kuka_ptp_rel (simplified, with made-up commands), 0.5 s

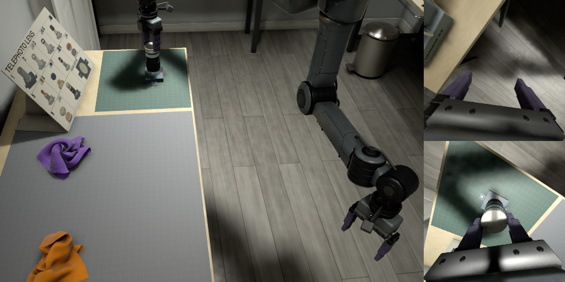R joints 68 80 -107 115 -56 -19 104, 293 -419 156, -1 0 -100, -27 96 0, 54. L joints 2 -2 73 102 27 -97 87, 153 621 127, 12 4 -99, 12 -99 -3, 94. Torso joints 599. Base. Camera 773 876 1008, -36 -60 -71, -87 49 4

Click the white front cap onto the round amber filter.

R: PTP_REL {A1 -1.23, A2 -0.92, A3 -0.48, A4 -1.22, A5 1.78, A6 -0.32, A7 -0.64}
R: GRIP(44.2)
L: PTP_REL {A1 -0.07, A2 0.13, A3 -0.03, A4 0.08, A5 0.00, A6 -0.18, A7 0.04}
SET_torso({t1 -0.9})
